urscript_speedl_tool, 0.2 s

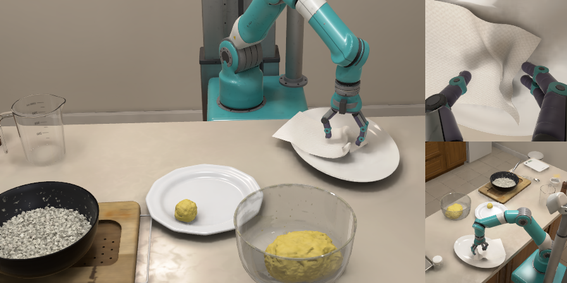R 297 879 1440, 0 100 -1, 92 -1 -39, 62, tips 0 -39 123, 10 37 123, -10 38 123. Camera 916, -2 52 85, 100 3 0

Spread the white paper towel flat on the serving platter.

speedl(in_tool([0.031, -0.027, 0.043, 0.05, -0.01, 0.60]), a=5)
rq_move(106)
set_thumb([0.000, 0.000, 0.000])
set_index([0.000, 0.000, 0.000])
set_middle([0.000, 0.000, 0.000])
